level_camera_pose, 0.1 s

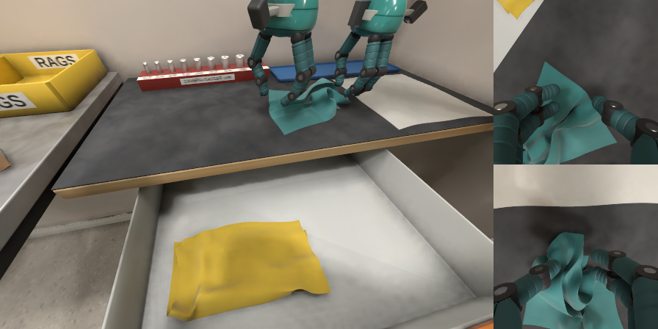R 222 152 376, 1 100 0, 20 0 -98, 34, tips 0 -26 146, 12 25 146, -12 24 147. L 57 141 314, 2 100 -2, -79 2 62, 36, tips 0 27 145, 12 -26 147, -12 -26 147. Base. Head -12 48. Camera 1041, 0 74 67, 100 0 0
R556538344501600500520500402034t500500500i500500500m500500500 L514535329502600498421502562036t500500500i500500500m500500500 B500500500 E500500

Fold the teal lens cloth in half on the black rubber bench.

R556536345501600500520500402033 L516536328501600499415501552036i500499500m500501500
